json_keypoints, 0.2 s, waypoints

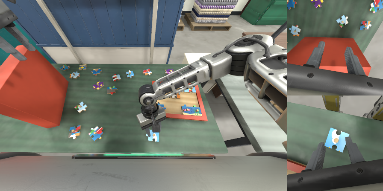R 216 -49 64, -37 -17 -91, -42 91 0, 44. L 409 400 344, 0 0 -100, -100 -7 0, 44. Base. Head 0 57. Camera 110 0 533, 55 0 -84, 0 -100 0
{"right": {"points": [260.1, -28.4, 173.4, 229.1, -78.1, 63.8, 202.4, -19.5, 63.8]}, "left": {"points": [409.3, 400.0, 463.9, 377.3, 397.2, 343.9, 441.5, 401.8, 343.9]}, "base": [0.0, 0.0, 0.000], "head": [0.001, 0.993]}

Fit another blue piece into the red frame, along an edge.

{"right": {"points": [259.2, -28.5, 163.4, 225.8, -73.1, 53.8, 203.7, -24.5, 53.8]}, "left": {"points": [409.4, 400.1, 463.6, 377.3, 397.2, 343.6, 441.5, 401.8, 343.6]}}
